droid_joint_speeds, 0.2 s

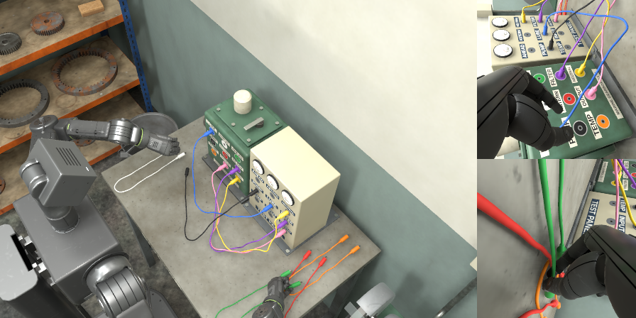R joints -6 43 -3 95 85 -33 -116, 516 -347 5, 78 -18 -60, 22 98 0, 0, tips 12 32 105, 13 47 106, 5 37 60, -8 34 54, -18 33 49. L joints 19 65 -21 141 46 -58 -27, 459 208 222, 68 22 -69, -31 95 0, 9, tips 12 -24 104, 13 -55 105, 5 -36 62, -8 -34 56, -18 -33 50. Torso joints 792. Base. Camera 74 -689 1464, 35 47 -81, 80 -60 -1

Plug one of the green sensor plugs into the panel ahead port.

[0.00, 0.00, 0.00, 0.00, 0.00, 0.00, 0.00, 1.00, 0.003, 0.001, -0.006, -0.001, -0.005, -0.002, 0.000, 0.000, -0.012, 0.000, 0.000, 0.000, 0.004, 0.000, -0.005, 0.00, 0.00, 0.00, 0.00, 0.00, 0.00, 0.00, 0.88, 0.000, 0.000, 0.000, 0.000, 0.000, 0.000, 0.000, 0.000, 0.000, 0.000, 0.000, 0.000, 0.000, 0.000, 0.000, 0.000, 0.000, 0.000, 0.00]
